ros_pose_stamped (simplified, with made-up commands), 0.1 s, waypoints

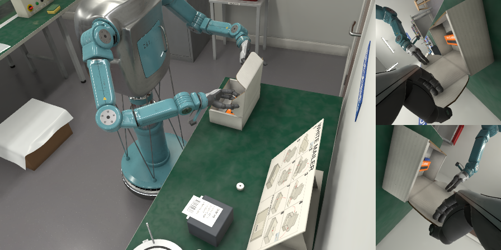R 567 -131 963, 95 15 -27, -16 99 0, 13, tips 16 35 121, 21 61 122, 4 66 123. L 586 138 962, 93 -24 -28, 25 97 1, 37, tips 15 -18 124, 21 -68 125, 4 -72 125. Base. Camera 906 -1127 1880, -36 62 -69, 91 41 -10
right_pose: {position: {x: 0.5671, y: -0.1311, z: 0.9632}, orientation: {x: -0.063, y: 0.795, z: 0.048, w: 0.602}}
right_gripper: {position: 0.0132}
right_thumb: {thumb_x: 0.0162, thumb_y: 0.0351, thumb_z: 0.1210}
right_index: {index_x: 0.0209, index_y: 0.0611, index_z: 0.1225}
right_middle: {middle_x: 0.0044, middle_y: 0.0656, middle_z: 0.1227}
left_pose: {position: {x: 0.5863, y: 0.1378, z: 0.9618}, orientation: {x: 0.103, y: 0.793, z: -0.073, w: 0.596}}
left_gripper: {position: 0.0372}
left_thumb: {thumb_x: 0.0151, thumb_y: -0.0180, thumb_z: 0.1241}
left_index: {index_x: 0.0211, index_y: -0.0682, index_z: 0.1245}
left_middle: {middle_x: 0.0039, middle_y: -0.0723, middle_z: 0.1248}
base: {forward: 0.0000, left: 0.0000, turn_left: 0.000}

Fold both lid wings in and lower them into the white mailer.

right_pose: {position: {x: 0.5639, y: -0.1284, z: 0.9632}, orientation: {x: -0.007, y: 0.797, z: 0.006, w: 0.603}}
right_gripper: {position: 0.0159}
right_thumb: {thumb_x: 0.0162, thumb_y: 0.0331, thumb_z: 0.1230}
right_index: {index_x: 0.0209, index_y: 0.0641, index_z: 0.1245}
right_middle: {middle_x: 0.0039, middle_y: 0.0656, middle_z: 0.1238}
left_pose: {position: {x: 0.5801, y: 0.1314, z: 0.9608}, orientation: {x: 0.058, y: 0.797, z: -0.039, w: 0.599}}
left_gripper: {position: 0.0341}
left_thumb: {thumb_x: 0.0151, thumb_y: -0.0200, thumb_z: 0.1241}
left_index: {index_x: 0.0211, index_y: -0.0742, index_z: 0.1255}
left_middle: {middle_x: 0.0038, middle_y: -0.0743, middle_z: 0.1248}
base: {forward: -0.0001, left: 0.0004, turn_left: 0.000}
